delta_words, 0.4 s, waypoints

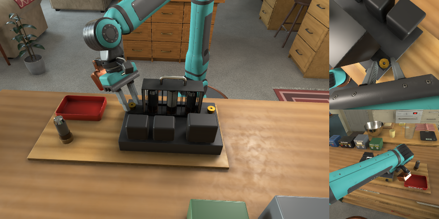R -98 466 534, 31 92 -23, -61 0 -79, 35. Base. Camera 547, 1 68 74, 100 -2 0

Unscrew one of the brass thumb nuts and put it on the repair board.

R right 1 up 1 away 1 cw 14 close 35 B500500500
